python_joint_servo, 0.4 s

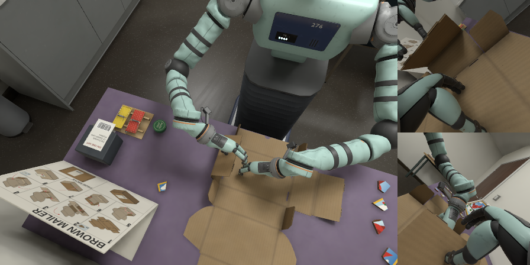R joints 45 38 -19 97 113 -79 -19, 522 -86 131, 9 41 -91, 19 89 42, 58, tips 13 5 104, 18 75 105, 3 76 105. L joints 63 32 -55 86 92 -66 -3, 518 -3 14, 1 -2 -100, -25 97 -2, 76, tips 13 5 105, 18 -84 105, 4 -84 106. Torso joints 211. Base. Camera 768 -76 850, -36 -19 -91, -34 94 -6
right.servo_j([0.793, 0.657, -0.336, 1.693, 1.965, -1.374, -0.336])
right.gripper.move(0.058)
right.move_thumb(0.013, 0.005, 0.104)
right.move_index(0.018, 0.075, 0.105)
right.move_middle(0.003, 0.076, 0.105)
left.servo_j([1.097, 0.565, -0.957, 1.496, 1.603, -1.158, -0.059])
left.gripper.move(0.076)
left.move_thumb(0.013, 0.005, 0.105)
left.move_index(0.018, -0.084, 0.105)
left.move_middle(0.004, -0.084, 0.106)
torso.move(0.211)
base.move(0.000, 0.000, 0.000)

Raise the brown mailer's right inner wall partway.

right.servo_j([0.813, 0.770, -0.296, 1.693, 2.089, -1.452, -0.316])
right.gripper.move(0.057)
right.move_thumb(0.014, 0.006, 0.105)
right.move_index(0.017, 0.075, 0.105)
left.servo_j([1.095, 0.557, -0.965, 1.477, 1.604, -1.162, -0.064])
left.gripper.move(0.075)
left.move_thumb(0.015, 0.004, 0.105)
left.move_index(0.018, -0.083, 0.105)
left.move_middle(0.003, -0.086, 0.107)
